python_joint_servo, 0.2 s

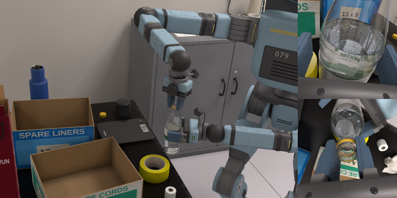R joints 98 60 -100 108 93 -86 -126, 559 -356 248, 0 0 -100, 10 100 0, 25. L joints 51 -12 -80 64 120 6 109, 560 -364 137, 38 -93 0, -93 -38 1, 93. Torso joints 281. Camera 1768 85 966, -80 -36 -48, -45 89 6
right.servo_j([1.717, 1.044, -1.742, 1.887, 1.627, -1.505, -2.207])
right.gripper.move(0.025)
left.servo_j([0.892, -0.217, -1.402, 1.114, 2.090, 0.110, 1.900])
left.gripper.move(0.093)
torso.move(0.281)

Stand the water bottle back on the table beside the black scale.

right.servo_j([1.719, 1.044, -1.741, 1.888, 1.628, -1.508, -2.207])
right.gripper.move(0.021)
left.servo_j([0.891, -0.216, -1.403, 1.115, 2.088, 0.110, 1.900])
left.gripper.move(0.094)
